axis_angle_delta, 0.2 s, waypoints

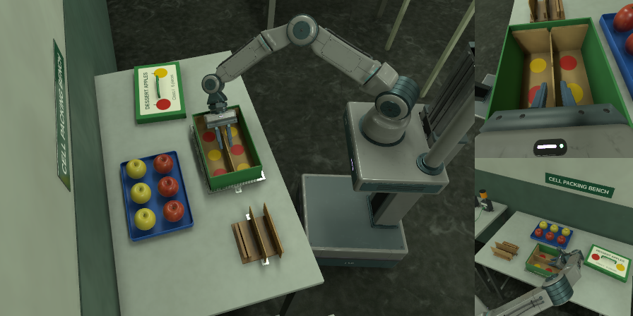R 624 60 55, -22 68 -70, 95 31 1, 26. Base. Camera 554 883 1205, 2 -55 -83, -100 -4 0

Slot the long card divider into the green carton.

position: 0.0 0.0 0.1; rotation: -0.93 -0.37 0.02 0.4
base: 0.0 0.0 0.0
